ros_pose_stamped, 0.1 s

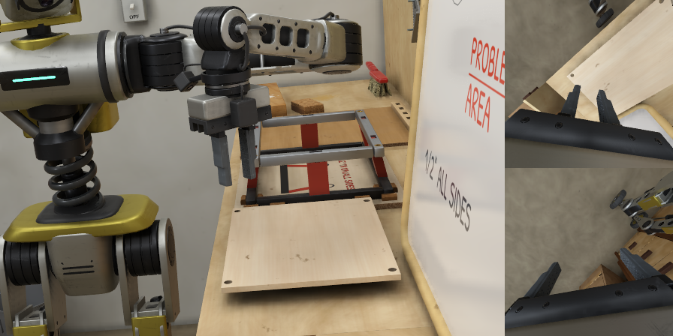R 358 -301 158, 0 0 -100, -77 64 1, 110. L 333 342 180, 0 0 -100, -60 80 0, 32. Base. Camera 1368 412 492, -96 -4 -28, -2 100 -10
right_pose: {position: {x: 0.3581, y: -0.3012, z: 0.1582}, orientation: {x: 0.423, y: -0.906, z: -0.002, w: 0.001}}
right_gripper: {position: 0.1100}
left_pose: {position: {x: 0.3325, y: 0.3417, z: 0.1797}, orientation: {x: -0.317, y: 0.948, z: 0.002, w: 0.001}}
left_gripper: {position: 0.0315}
base: {forward: 0.0000, left: 0.0000, turn_left: 0.000}

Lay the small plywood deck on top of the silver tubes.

right_pose: {position: {x: 0.3591, y: -0.3009, z: 0.1579}, orientation: {x: 0.423, y: -0.906, z: -0.002, w: 0.002}}
left_pose: {position: {x: 0.3334, y: 0.3421, z: 0.1792}, orientation: {x: -0.317, y: 0.948, z: 0.002, w: 0.001}}
base: {forward: -0.0007, left: 0.0000, turn_left: 0.034}
